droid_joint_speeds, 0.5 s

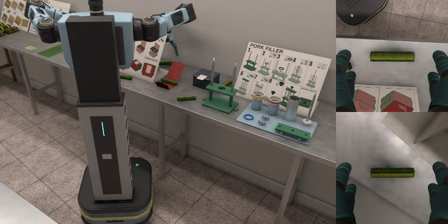R joints 99 49 -119 77 105 -77 -68, 512 -334 870, -14 0 -99, -3 100 0, 112, tips 19 -66 131, 19 66 131, -19 66 131, -19 -66 131. L joints 101 35 -117 119 88 -68 -42, 377 99 868, 0 0 -100, 56 83 0, 112, tips 19 66 131, 19 -66 131, -19 -67 131, -19 66 131. Torso joints 685. Base. Camera -1347 -265 1639, 83 -3 -55, -4 -100 0

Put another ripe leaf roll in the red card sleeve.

[-0.25, -0.13, -0.09, -0.17, -0.01, 0.30, -0.02, 0.04, 0.000, 0.013, 0.000, 0.000, -0.013, 0.000, 0.000, -0.014, 0.000, 0.000, 0.014, 0.000, -0.26, -0.11, -0.16, -0.17, -0.30, 0.22, 0.07, 0.03, 0.000, -0.011, -0.001, 0.000, 0.012, 0.000, 0.000, 0.012, 0.000, 0.000, -0.012, 0.000, 0.002, 0.000, 0.000, 0.000]
